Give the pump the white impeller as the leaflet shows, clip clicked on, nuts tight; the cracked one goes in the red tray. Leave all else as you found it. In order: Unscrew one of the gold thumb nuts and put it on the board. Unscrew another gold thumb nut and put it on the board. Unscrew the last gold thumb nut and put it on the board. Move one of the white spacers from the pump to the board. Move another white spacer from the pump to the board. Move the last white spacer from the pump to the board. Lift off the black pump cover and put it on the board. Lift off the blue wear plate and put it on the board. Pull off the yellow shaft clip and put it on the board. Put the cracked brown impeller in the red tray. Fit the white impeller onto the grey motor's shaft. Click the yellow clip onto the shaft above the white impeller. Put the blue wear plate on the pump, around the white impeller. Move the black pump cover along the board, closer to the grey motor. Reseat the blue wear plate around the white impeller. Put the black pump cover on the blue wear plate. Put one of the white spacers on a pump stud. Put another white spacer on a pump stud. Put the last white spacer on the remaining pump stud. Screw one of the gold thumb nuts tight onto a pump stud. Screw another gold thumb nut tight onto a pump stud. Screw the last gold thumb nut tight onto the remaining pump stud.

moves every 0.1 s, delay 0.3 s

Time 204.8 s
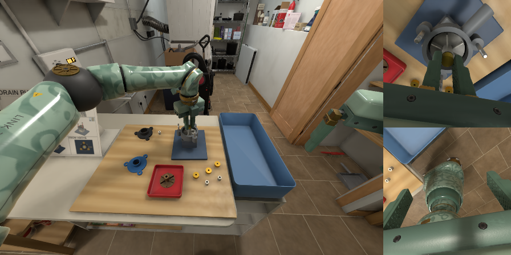C541 R579553293500600500588501453110e631514244 L499589359500600499586501551016e442527317

hold
L500502499
hold
L500502500
hold
L499502499
L499501498
L499502498
L499502498
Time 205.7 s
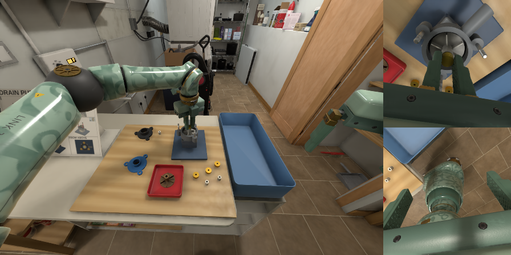C541 R579553293500600501588501453110e631514244 L499589359500600499586501551016e442527318

L498502497
L497501496
L496502496
L496502497
L497502498
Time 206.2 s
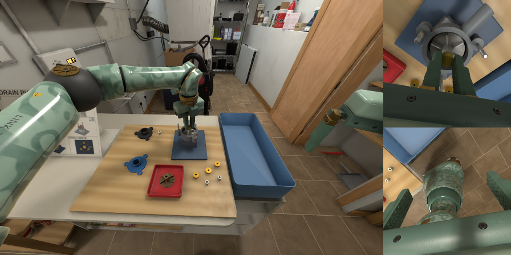C541 R579553293500600500588501453110e631514244 L499589359500600500586500550016e441527317

L498502499499500501500
L499502500
L500502501
L501502502
hold
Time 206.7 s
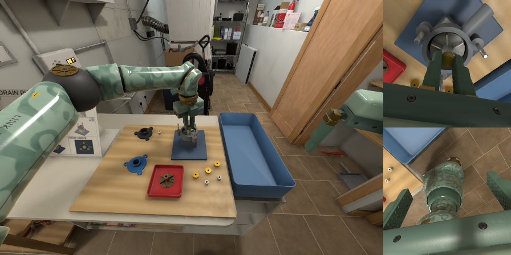C541 R579553293500600500588501453110e631514244 L499589359500600500586500550016e440527317

hold
hold
L500502500
L500501501
L499502501
hold
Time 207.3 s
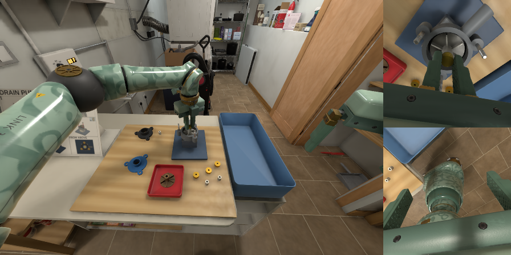C541 R579553293500600501588501453110e631514244 L499589360499600499586501550016e442527318

L498501502
L497502502
L497502503
L496502504
L495502505
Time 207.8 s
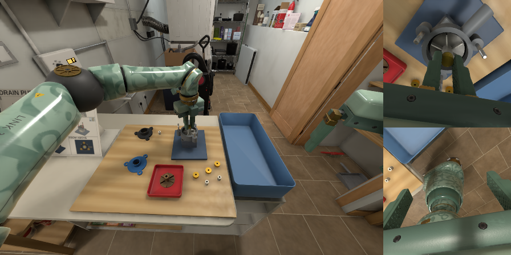C541 R579553293500600501588501453110e631514244 L499589360500600499587501550016e441527318

L495501505
L496500504501500501500
L497499503
L498498502
L498500501
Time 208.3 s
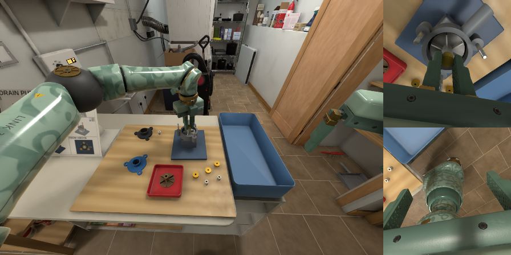C541 R579553293499600501588501453110e631514244 L499589360500600498587501550016e441527318

L498501501
L498502501
L498503501
hold
L499502500
hold
L500502500
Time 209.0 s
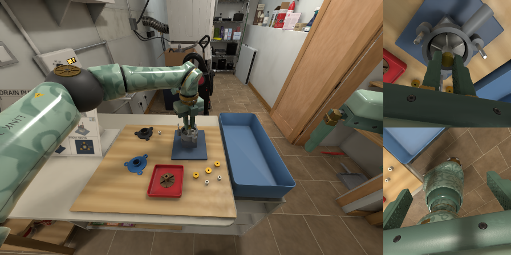C541 R579553293500600501588501453110e631514244 L499589360500600499587501550016e441527318

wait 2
L500505500
L500508499
L500510499
L499511499
L499511500
hold
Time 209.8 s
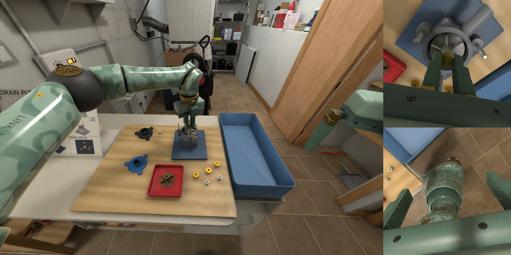C541 R579553293500600501588501453110e631514244 L499590360500600500587501550016e442527318

hold
L500507500
L500504500
L500502500
L500500500500500500512
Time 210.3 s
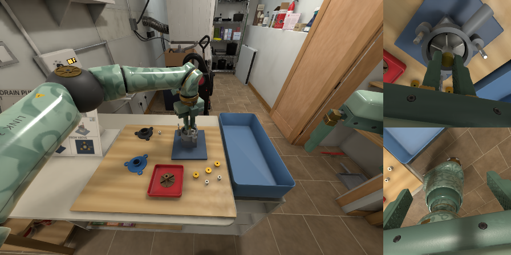C541 R579553293500600501588501453110e631514245 L499590360500600500587500550016e442527318

hold
hold
L499499499
L499498499
L500491500
L499482499500500500516
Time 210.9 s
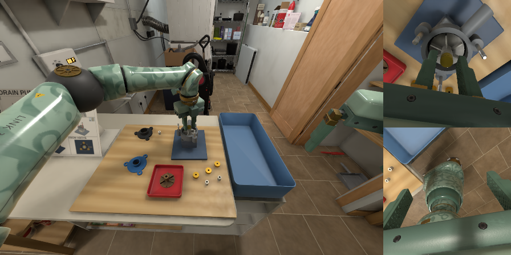C541 R579553293500600500588501452110e631514244 L499590359500600499587501550028e442527317

L494473497
L486469493
L470478485
L454492477
L446499474
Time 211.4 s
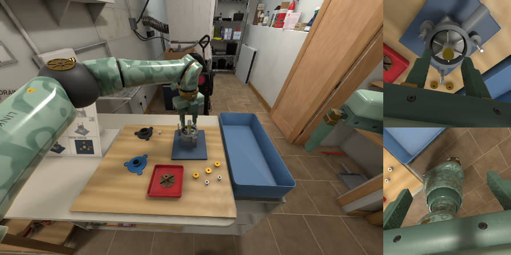C541 R579553293500600500588501453110e631514244 L498583359500600499587501550044e440523317

L445500473
L445499472
L445500472
L446505472
L448512473
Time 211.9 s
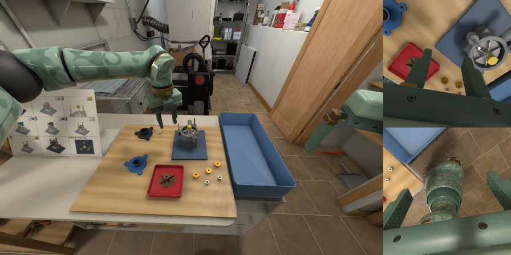C541 R579553293499600500588501453110e631514244 L473577347500600500587500550044e408518308

L455526477
L465539481
L478544488
L490541494499499500500
L497533498
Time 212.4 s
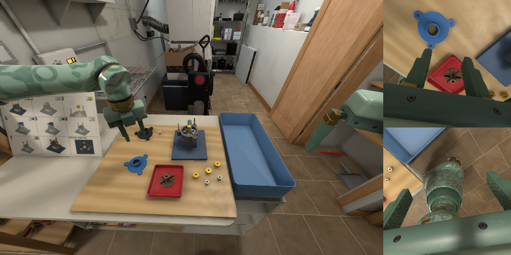C541 R579553293499600501588501453110e631514244 L447585334500600500587500550044e386525294

L499525499500500500500
L500516499
L500510499
hold
hold
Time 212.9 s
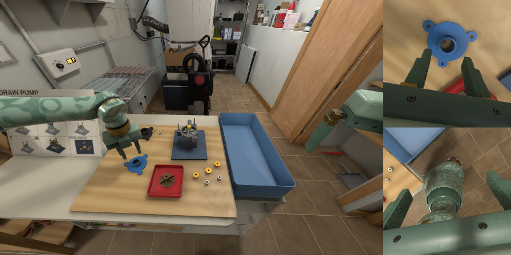C541 R579553293500600500588501452110e631514244 L443602331500600499586501550044e384532293

hold
L500508499
L501518499e502504503
L501523499
L500521500
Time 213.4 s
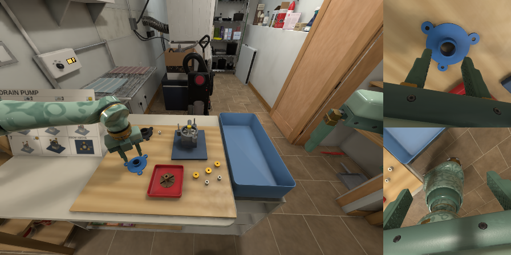C541 R579553293500600501588501453110e631514244 L443605331500600499586501550044e384533293

L500516499
L500510499
L500505499
hold
hold
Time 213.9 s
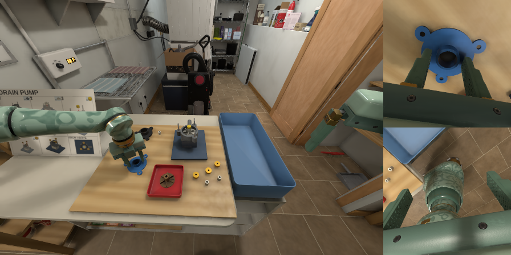C541 R579552293500600500588501453110e631514244 L443615331500600499586501551044e386536295

L500499500500500500484
hold
hold
hold
L500500499500500500495
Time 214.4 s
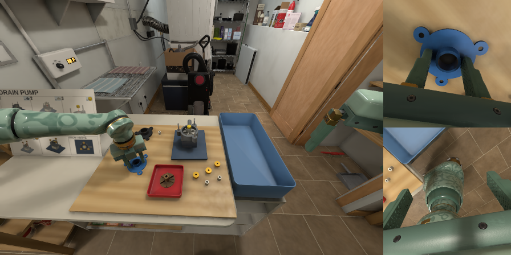C541 R579552293500600501588501453110e631514244 L443616331500600499586501550033e386537295

hold
L500501499
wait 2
L500492500
L500481500
L500466500
L500454500
L501445501
L504441502e501474497
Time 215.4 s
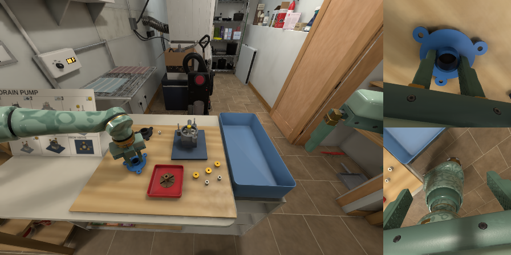C541 R579552293500600500588501453110e631514244 L443611331500600499586501550033e385534294

L514442507e512472506
L526448512e523472515
L540463519
L550479524
L555491526501500500500
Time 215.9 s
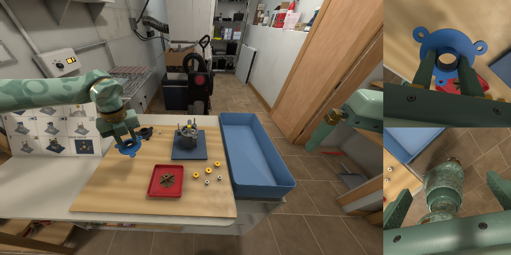C541 R579552293500600501588501453110e631514244 L447582333500600499586500550033e389521295

L556498526
L557500526
L556501526
L550501524
L542500520
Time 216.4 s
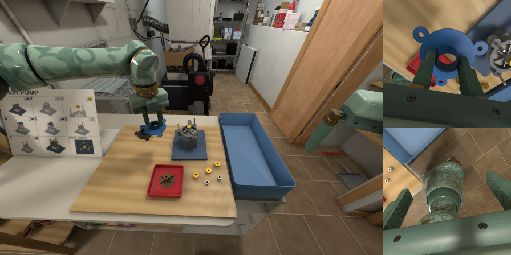C541 R579553293500600500588500453110e631514244 L474574346499600498586502550033e416517311

L532500515
L524500511
L516500508
L509500505
L504500502
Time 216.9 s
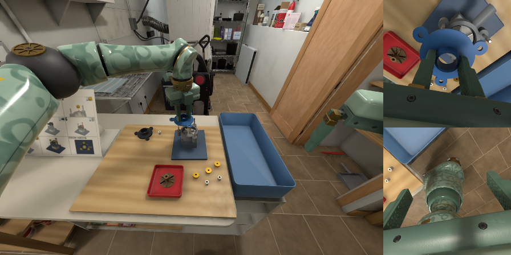C541 R579553293500600501588501453110e631514244 L496574356499600498587501550033e439518316

hold
hold
hold
L499501500
L498503501
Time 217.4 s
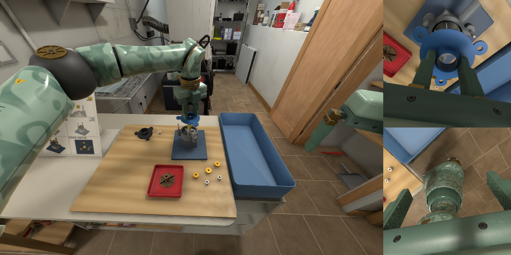C541 R579553293500600500588501453110e631514244 L500574358500600499586501550033e443519316

L498504501
L498505501
L498505500
L499505500
L499505500
L500505500
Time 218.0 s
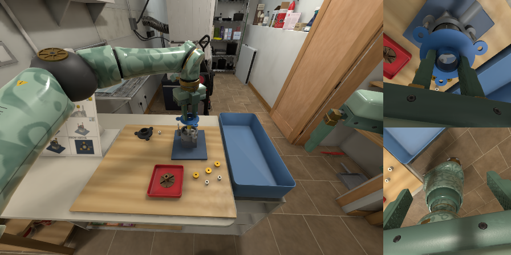C541 R579553293500600500588501453110e631514244 L499577359500600499586501550033e442520316

L500505500
L500505499
L499505499
L499505500
L500505500
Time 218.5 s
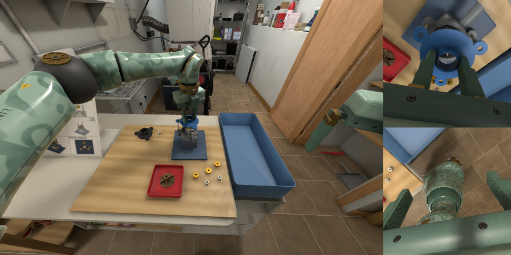C541 R579553293500600500588501453110e631514244 L499579359500600499586501550033e442521316

L500505499
L500505499
L500508499
L500500499
hold
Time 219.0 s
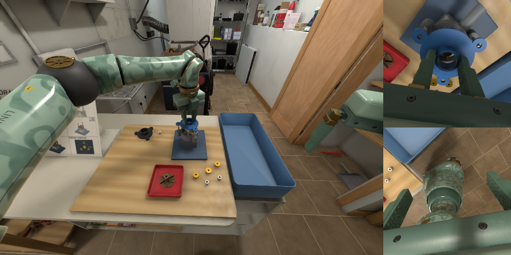C541 R579553293500600501588501453110e631514244 L499582359500600499586500550033e441523317

hold
hold
L500499499
hold
hold
